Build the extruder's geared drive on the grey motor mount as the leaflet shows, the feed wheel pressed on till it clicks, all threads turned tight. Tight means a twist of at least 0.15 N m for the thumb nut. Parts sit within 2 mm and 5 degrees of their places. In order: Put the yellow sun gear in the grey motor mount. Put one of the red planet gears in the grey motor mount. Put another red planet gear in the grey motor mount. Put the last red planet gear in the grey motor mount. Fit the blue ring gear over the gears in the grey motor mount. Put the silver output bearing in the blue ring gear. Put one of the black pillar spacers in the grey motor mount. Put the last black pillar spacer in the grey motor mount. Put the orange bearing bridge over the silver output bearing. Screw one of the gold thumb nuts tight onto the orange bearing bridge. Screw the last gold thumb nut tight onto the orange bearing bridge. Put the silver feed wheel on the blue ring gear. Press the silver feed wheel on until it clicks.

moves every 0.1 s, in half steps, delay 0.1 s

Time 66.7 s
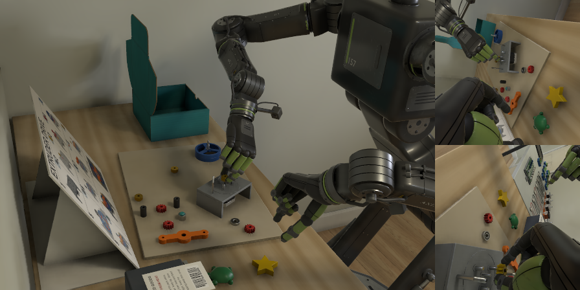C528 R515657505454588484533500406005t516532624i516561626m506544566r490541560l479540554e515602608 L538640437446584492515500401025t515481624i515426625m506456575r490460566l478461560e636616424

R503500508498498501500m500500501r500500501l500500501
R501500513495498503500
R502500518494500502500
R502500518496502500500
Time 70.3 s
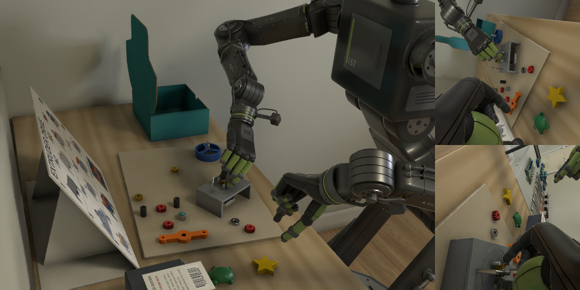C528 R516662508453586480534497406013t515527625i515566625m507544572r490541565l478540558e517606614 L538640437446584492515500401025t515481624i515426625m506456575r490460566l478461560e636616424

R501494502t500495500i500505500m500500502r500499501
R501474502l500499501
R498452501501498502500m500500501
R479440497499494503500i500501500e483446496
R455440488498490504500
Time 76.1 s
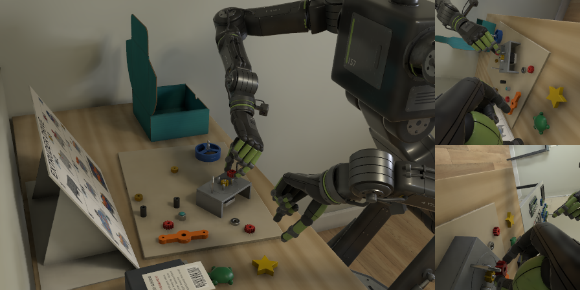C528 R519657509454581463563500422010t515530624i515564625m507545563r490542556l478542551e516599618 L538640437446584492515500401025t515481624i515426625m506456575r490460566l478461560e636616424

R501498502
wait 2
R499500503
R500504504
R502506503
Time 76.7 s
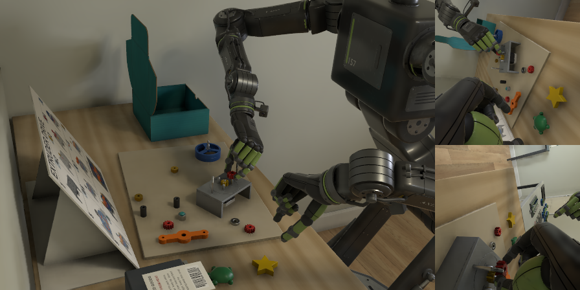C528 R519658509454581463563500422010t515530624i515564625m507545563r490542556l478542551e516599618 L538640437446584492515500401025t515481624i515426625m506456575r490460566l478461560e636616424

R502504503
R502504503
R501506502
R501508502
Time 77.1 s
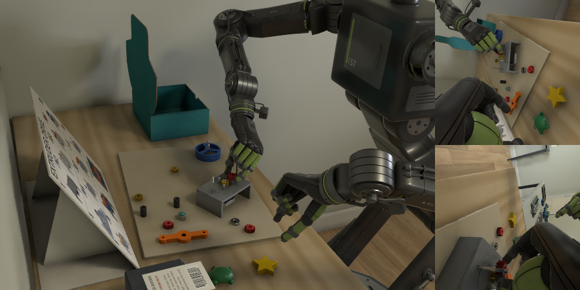C528 R519660510454581463562500422010t515530624i515564625m507545563r490542556l478542551e516600618 L538640437446584492515500401025t515481624i515426625m506456575r490460566l478461560e636616424

R502508503
R502506503
R501506502
R501504502
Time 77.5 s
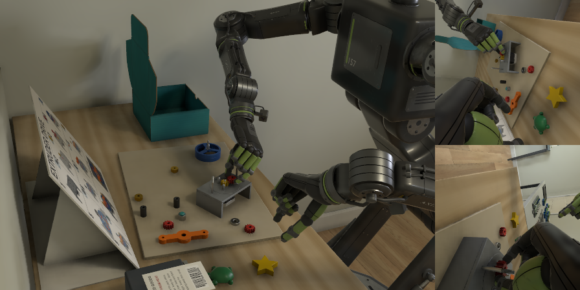C528 R519661510454581463563500422010t515530624i515564625m507545563r490542556l478542551e517601618 L538640437446584492515500401025t515481624i515426625m506456575r490460566l478461560e636616424

R501504502
hold
hold
hold
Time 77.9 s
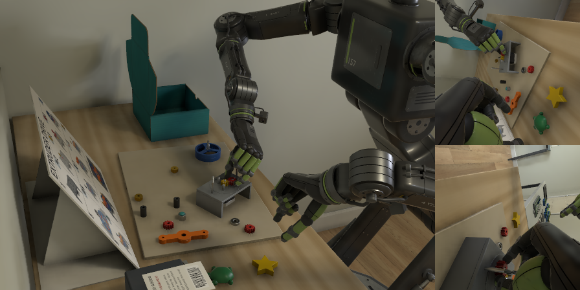C528 R519662510454581463563500422010t515530624i515564625m507545563r490542556l478542551e517602617 L538640437446584492515500401025t515481624i515426625m506456575r490460566l478461560e636616424

Rt501504499i501496499
Rt500501500i500499500
Rt500498500i500502500
Rt500497500i500503500
hold
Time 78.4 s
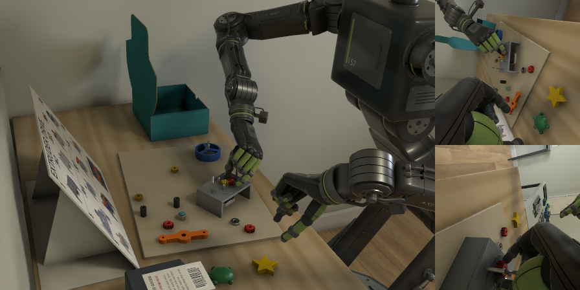C528 R519662510454581463563500422013t515528624i515566625m507545563r490542556l478542551e517602617 L538640437446584492515500401025t515481624i515426625m506456575r490460566l478461560e636616424

Ri500502500
Rt500499500m500499505r500498503l500499501
Rm500498507r500498506l501498505
Rt500499500m499498507r500499505
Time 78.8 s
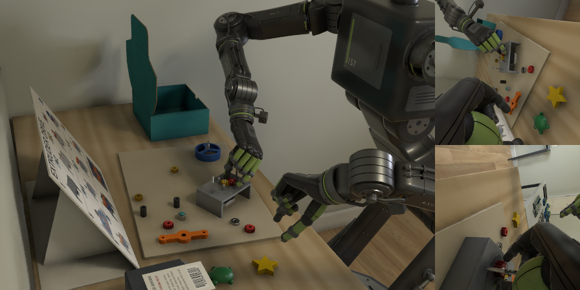C528 R519662510454581463563500422015t515527624i515568625m507544566r490541558l478541551e517602617 L538640437446584492515500401025t515481624i515426625m506456575r490460566l478461560e636616424

Rr500500503l500499503
Rm500499503r500500502l500500504
Rm500500502r500499503
Rm500500502r500500502l501500503
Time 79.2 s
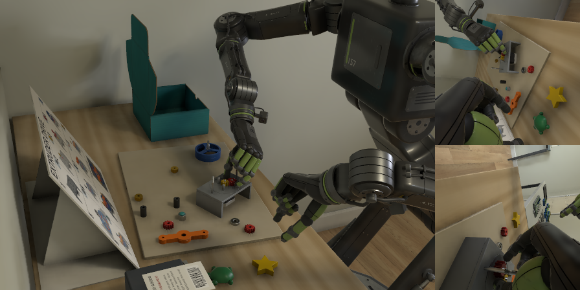C528 R519662510454581463563500422014t515526624i515568626m506542572r490540563l478539558e517602617 L538640437446584492515500401025t515481624i515426625m506456575r490460566l478461560e636616424

R501486502502502499500t500497500i500502500m500501502r500500502
R502464499501508497500
R506454487504518495500r500500502l500500501
R511462469506528491500
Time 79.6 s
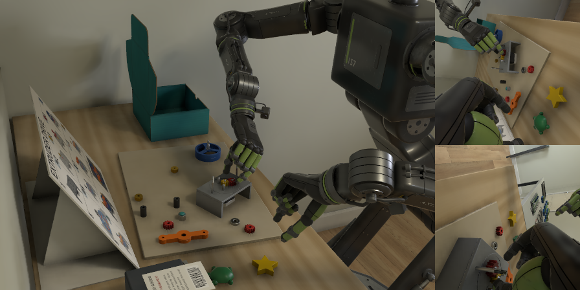C528 R520657509453582468557500418019t515523624i515570626m507543574r490540565l479539559e516601616 L538640437446584492515500401025t515481624i515426625m506456575r490460566l478461560e636616424

R516472454505534490500
R518482451505536490500
R517488449505534490500
R516494450502534489500
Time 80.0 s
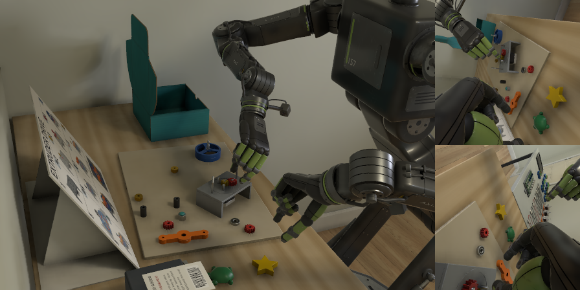C528 R523653500454587482537500407019t515523624i515571626m507543574r490540566l479539560e516605606 L538640437446584492515500401025t515481624i515426625m506456575r490460566l478461560e636616424

R516498450502536489500
R517502452502536489500
R517510452500534488500
R514520455500534488500
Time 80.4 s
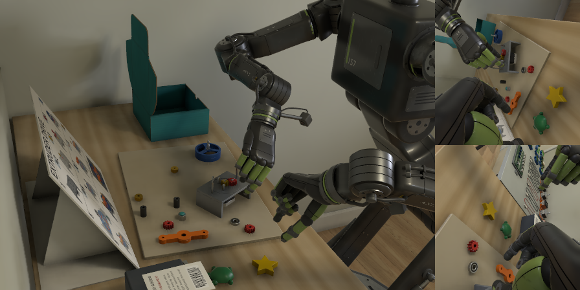C528 R526653489459591496511500401019t515523624i515571626m507543574r490540566l479539560e518610589 L538640437446584492515500401025t515481624i515426625m506456575r490460566l478461560e636616424

R511528462500534488500
R510536470498534489500
R508544479498534489500
R504548488498536489500e528530470
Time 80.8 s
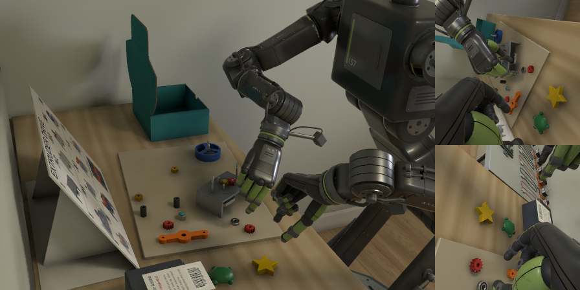C528 R528661481468594505485500401019t515523624i515571626m507543574r490540566l479539560e524617577 L538640437446584492515500401025t515481624i515426625m506456575r490460566l478461560e635616424

R501546494496530490500e523526481
R502540499497518495500
R501528502498508497500
hold
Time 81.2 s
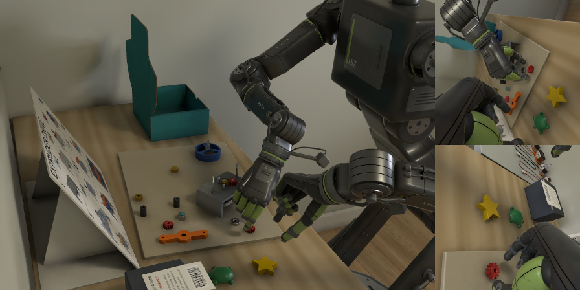C528 R529671479475596509467500406019t515523624i515571626m507543574r490540566l479539560e529623573 L538640437446584492515500401025t515481624i515426625m506456575r490460566l478461560e635616424

hold
hold
R501504502500498500500
R502512503500496500500
R502512503
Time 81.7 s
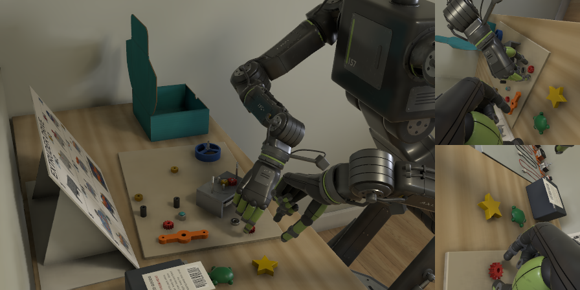C528 R529672479475597509467500406019t515523624i515571626m507543574r490540566l479539560e530624573 L538640437446584492515500401025t515481624i515426625m506456575r490460566l478461560e635616424

R500508504
hold
hold
hold
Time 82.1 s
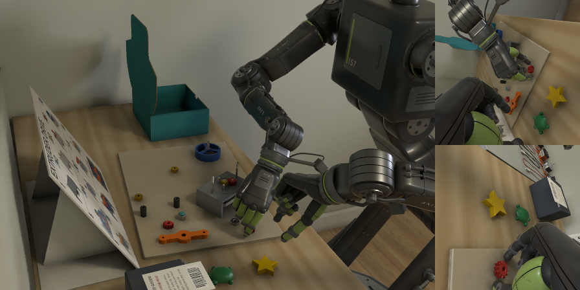C528 R529674479475597509468500405019t515523624i515571626m507543574r490540566l479539560e530625574 L538640437446584492515500401025t515481624i515426625m506456575r490460566l478461560e635616424

R501498502t500504500i500495500
hold
Rt500504501i500494500
Rt500503501i500494500
Rt499504500i500494500
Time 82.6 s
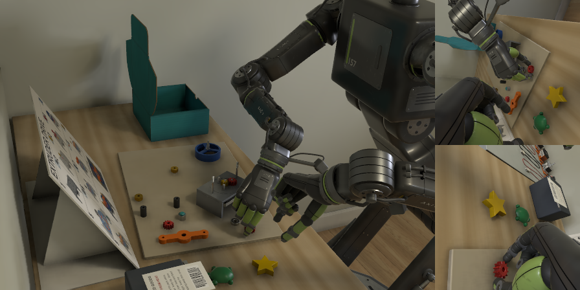C528 R529674479475597508468500405013t515527624i515566626m507543574r490540566l479539560e530625574 L538640437446584492515500401025t515481624i515426625m506456575r490460566l478461560e635616424

Rt500506500i501493500
Rt500504499i501495499r500500499
Rt501508498i501491497m500500498r500501498l500500498
Rt501510497i501490496m500500497r500500497l501500497
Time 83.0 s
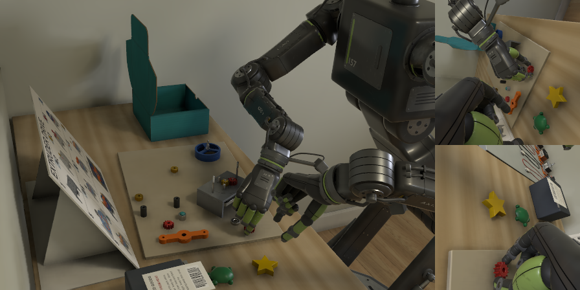C528 R529674479475597508468500405010t515528625i515563626m507543574r490540566l479539560e530625574 L538640437446584492515500401025t515481624i515426625m506456575r490460566l478461560e635616424

Rt501512497i501489497m500500497r500500497
R501494502m500500497r500500497l501501497
R502476503m500500497r500500497
R498456508
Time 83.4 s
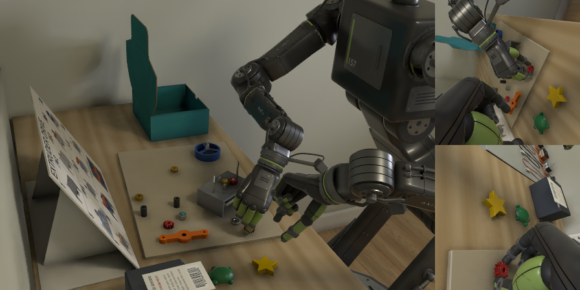C528 R529674479475597509468500405009t515529625i515562626m507543570r490540563l479540557e530625574 L538640437446584492515500401025t515481624i515426625m506456575r490460566l478461560e635616424

R487444527i502489497m500500497r500500497l500500498
R473438550500502500500
R463440568500504500500m500500497r500501497l500500498e465470560
R456446580e467468571
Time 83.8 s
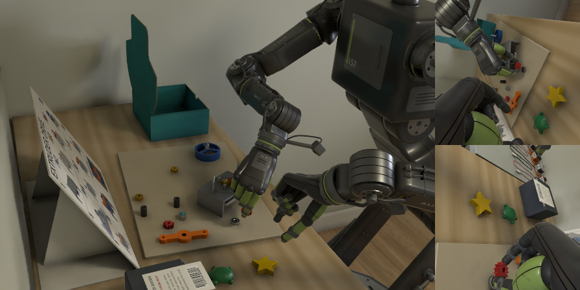C528 R525662487475596508467500405009t515529625i516562626m507544567r490540559l479540554e524619582 L538640437446584492515500401025t515481624i515426625m506456575r490460566l478461560e635616424

R454454584500504500500m500500497r500501498l500501498e474474578
R455466583e481478578
R461484572500502500500
R468498558500502500500m500501499r499501499l500501499
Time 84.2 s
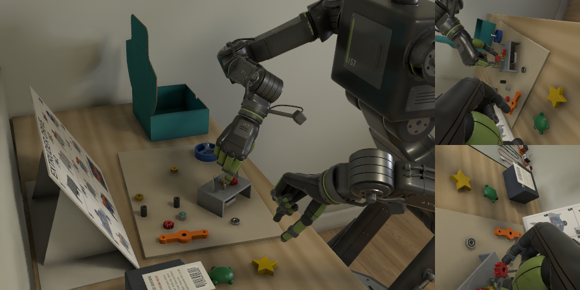C528 R515654504475596509465500406009t515529625i516562626m507544564r490541557l478541552e519615600 L538640437446584492515500401025t515481624i515426625m506456575r490460566l478461560e636616425

R481514538
R493524519
hold
R501504502
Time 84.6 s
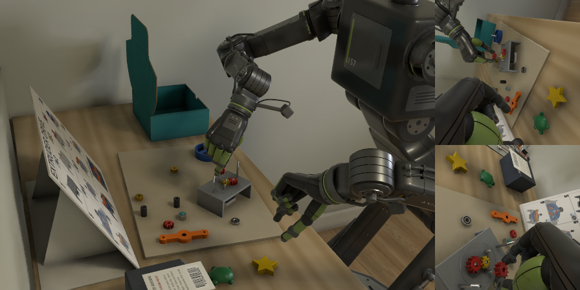C528 R511657511475597509465500407010t515529625i516562626m507545563r490542556l478542551e520616605 L538640437446584492515500401025t515481624i515426625m506456575r490460566l478461560e636616425

hold
hold
hold
R503500501t502511497r500501499
R503502501
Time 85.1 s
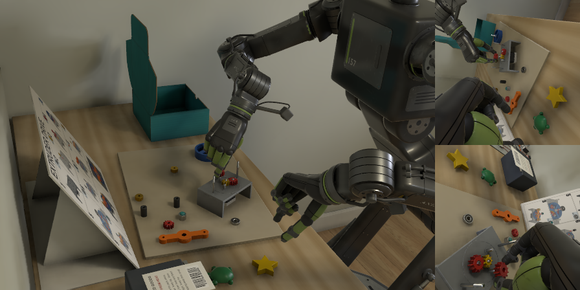C528 R511657511475596509464500407010t515529625i516562626m507545563r490542556l478542551e520616605 L538640437446584492515500401025t515481624i515426625m506456575r490460566l478461560e636616424

R504506502
R502506503
R499506503
R499506503
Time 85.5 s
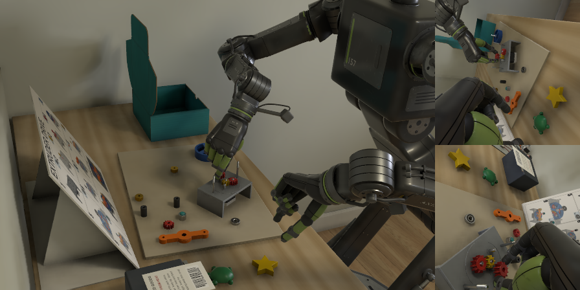C528 R511659510475596509464500407010t516529625i516562626m507545563r490543555l478542551e521617605 L538640437446584492515500401025t515481624i515426625m506456575r490460566l478461560e636616424

R502508503
R502508503
R501506502
R501504502
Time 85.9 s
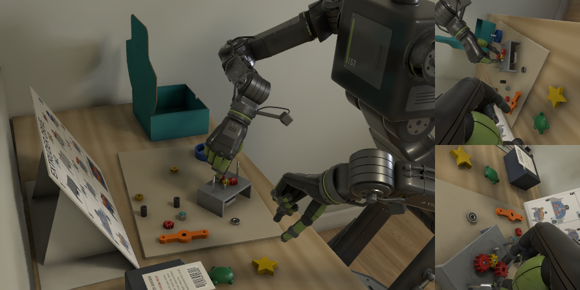C528 R511661510475596509464500407010t516529625i516562626m507545563r490543555l478542551e521618605 L538640437446584492515500401025t515481624i515426625m506456575r490460566l478461560e636616424

R501504502
hold
hold
hold
Rt501505499i501495499
